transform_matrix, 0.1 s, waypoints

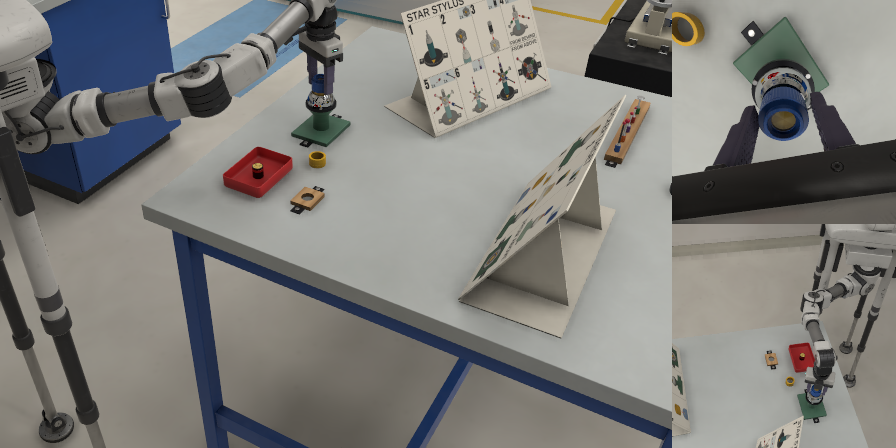R 837 -209 129, 0 1 -100, 14 99 1, 52. Base. Camera -259 -1387 978, 55 56 -62, 72 -70 1
matrix: -0.991 0.136 0.004 0.837 0.136 0.991 0.009 -0.209 -0.003 0.009 -1.000 0.129; gripper: 0.052
base: 0.000 0.000 0.000

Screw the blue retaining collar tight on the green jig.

matrix: -0.990 0.140 0.004 0.838 0.140 0.990 0.008 -0.209 -0.003 0.009 -1.000 0.129; gripper: 0.010
base: 0.000 0.000 0.001
